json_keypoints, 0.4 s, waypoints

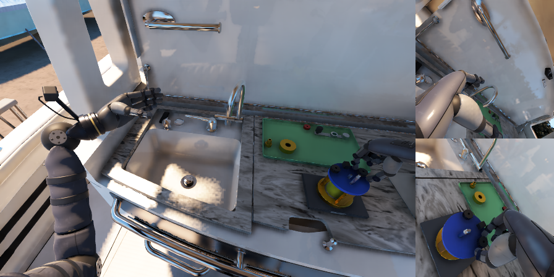R 466 -373 120, -1 -1 -100, 87 50 -1, 14, tips 15 26 124, 15 67 126, 7 43 74, -10 40 65, -21 39 59. L 519 203 257, 14 -99 7, -99 -13 7, 96, tips 15 12 123, 21 -106 124, 4 -106 125, -13 -107 122, -28 -104 102. Base. Camera 130 10 542, 69 9 -72, 12 -99 0
{"right": {"points": [466.8, -371.8, 239.8, 451.2, -381.2, 120.0, 481.1, -364.0, 119.7], "thumb": [15.4, 25.8, 124.2], "index": [15.0, 67.3, 125.7], "middle": [6.6, 43.3, 73.9], "ring": [-9.9, 40.2, 65.0], "little": [-21.1, 38.8, 58.7]}, "left": {"points": [502.1, 322.0, 248.1, 461.5, 195.7, 260.8, 576.1, 211.2, 252.2], "thumb": [15.0, 12.0, 123.1], "index": [21.1, -105.6, 124.2], "middle": [4.0, -106.2, 125.3], "ring": [-12.6, -106.9, 121.5], "little": [-28.1, -104.4, 102.2]}, "base": [0.0, 0.0, 0.000]}

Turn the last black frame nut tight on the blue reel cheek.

{"right": {"points": [467.6, -372.4, 240.3, 461.3, -389.4, 120.5, 472.4, -356.9, 120.2], "thumb": [15.6, 26.3, 124.3], "index": [14.9, 67.0, 125.7], "middle": [6.6, 43.5, 74.3], "ring": [-9.9, 40.3, 65.8], "little": [-21.1, 38.7, 59.2]}, "left": {"points": [502.3, 322.2, 247.8, 461.7, 195.9, 260.7, 576.3, 211.4, 252.0]}, "base": [-0.1, 0.0, 0.000]}
